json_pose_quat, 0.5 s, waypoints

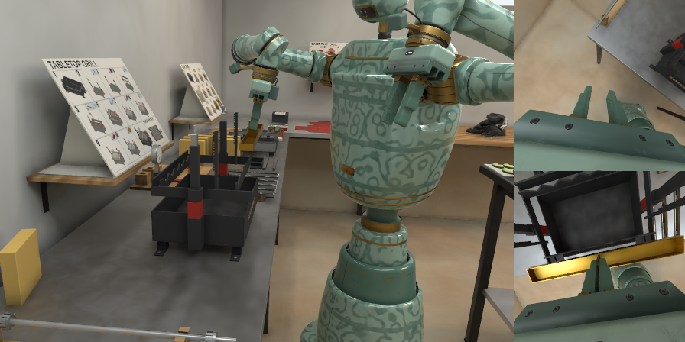R 450 -35 305, 16 -9 -98, -51 -86 0, 4. L 397 432 388, 39 2 -92, -10 -99 -7, 28. Base. Camera 916 980 484, -41 -87 -27, -91 42 3
{"right": {"position": [0.450, -0.035, 0.305], "rotation": [0.025, 0.961, -0.261, 0.088], "gripper": 0.004}, "left": {"position": [0.397, 0.432, 0.388], "rotation": [0.023, -0.979, 0.055, -0.196], "gripper": 0.028}, "base": [0.000, 0.000, 0.000]}

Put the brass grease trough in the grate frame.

{"right": {"position": [0.447, -0.022, 0.236], "rotation": [0.021, 0.961, -0.259, 0.094], "gripper": 0.000}, "left": {"position": [0.397, 0.431, 0.389]}}
